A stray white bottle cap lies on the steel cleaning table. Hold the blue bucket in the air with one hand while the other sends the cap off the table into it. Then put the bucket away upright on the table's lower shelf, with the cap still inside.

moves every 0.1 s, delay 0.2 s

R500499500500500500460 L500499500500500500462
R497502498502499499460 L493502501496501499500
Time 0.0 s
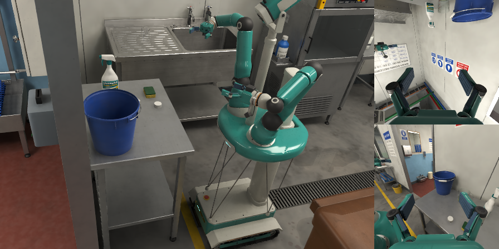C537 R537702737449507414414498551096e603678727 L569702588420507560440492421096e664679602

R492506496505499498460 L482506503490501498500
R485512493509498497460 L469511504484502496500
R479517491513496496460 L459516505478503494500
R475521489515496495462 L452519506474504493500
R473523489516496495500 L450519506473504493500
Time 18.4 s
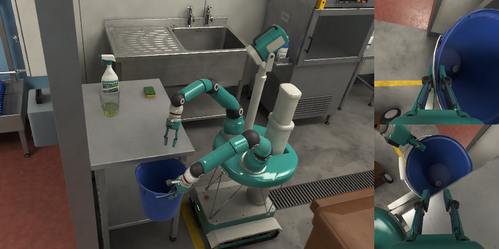C537 R509796593492591458402500519032e560751673 L515836540452588506466476591007e602754562

R501498500
hold
hold
L494507505502502501500
L487518510502504500500
L480530515502505500500
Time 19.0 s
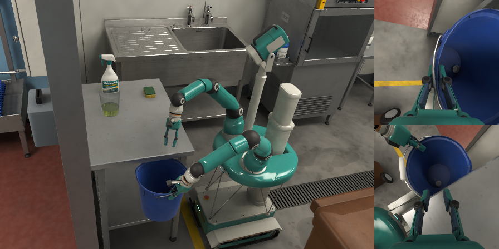C537 R509796593492591458402500519032e560751673 L515837540452588506467476591007e602754562

L475536518501507500500
L474540522502508500500
L473539523502508500500
L473539524502507500500
L473537526502507501500
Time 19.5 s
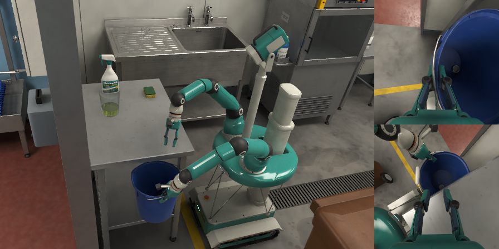C537 R509796593492591458402500519032e560751673 L504854548454588511476476594007e589765562

L474536530502508501500
L475534532502508500500
L476531536502508500500
L476529538502508501500
L477526541502508501500
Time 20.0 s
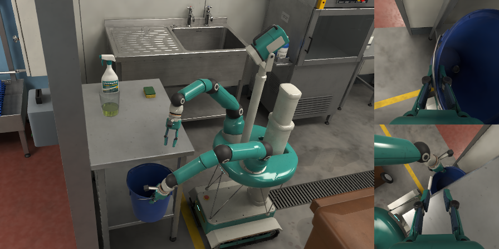C537 R509796593492591458402500519032e560751673 L489877565457589519491475597007e574783567

L478525541501508500500
L479522540501507500500
L481519537502506501500
L483516533502505501500
L486515528502504500500
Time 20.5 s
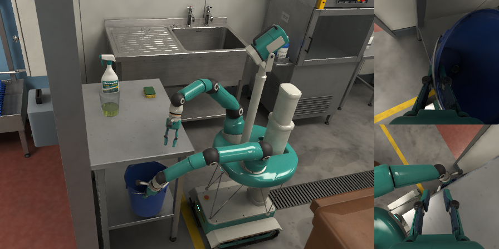C537 R509796593492591458402500519032e560751673 L478892588461589524505476597007e563801579

L491513518
L496511508502501501500
L499505502
hold
hold
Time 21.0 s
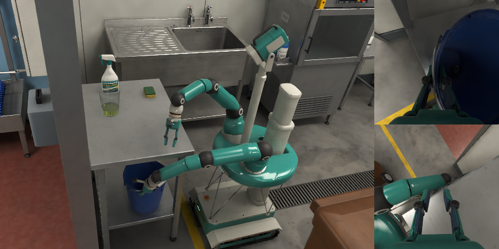C537 R509796593492591458402500519032e560751673 L473901598461588527510475596007e559815588

L502500500500500499540
L502499500500500499540
L502499500500500500540
L500496499500500501535
hold
L502495500
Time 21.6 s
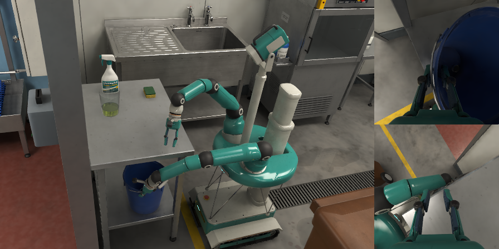C537 R509796593492591458402500519032e560751673 L473901598462589526510476597028e559815589

L508485495
L513474489
L517467484
L521469480
L525481470
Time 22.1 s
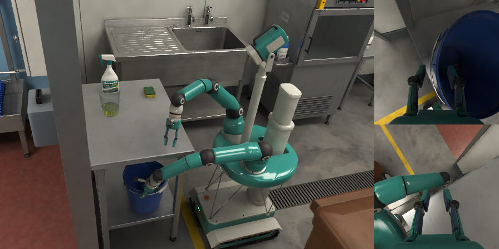C537 R509796593492591458402500519032e560751673 L476895595461588526510476596050e560807585

L529495462
L529502460
L526502463
L521501472
L514500481
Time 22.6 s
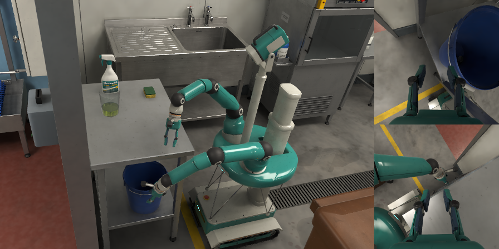C537 R509796593492591458402500519032e560751673 L488888578461588526510476596050e568793571

L507499490
hold
hold
hold
hold
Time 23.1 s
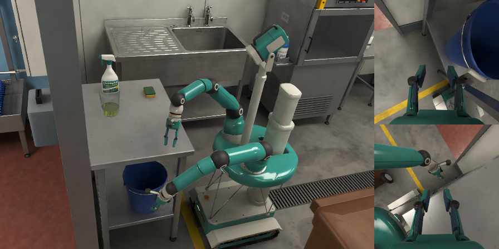C537 R509796593492591458402500519032e560751673 L494889568461588527510476596050e572792565

hold
hold
L501499500
hold
hold
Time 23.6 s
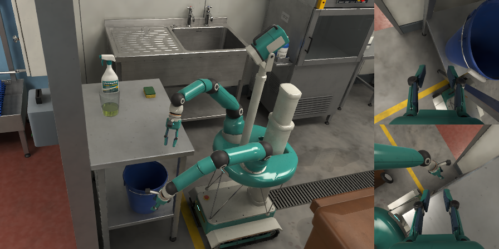C537 R509796593492591458402500519032e560751673 L494889568462588526510476596050e572792566

hold
hold
hold
hold
hold
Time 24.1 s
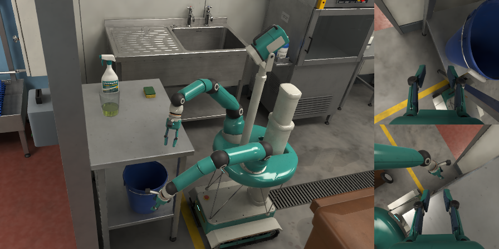C537 R509796593492591458402500519032e560751673 L494889568462588526510476596050e572792565

done
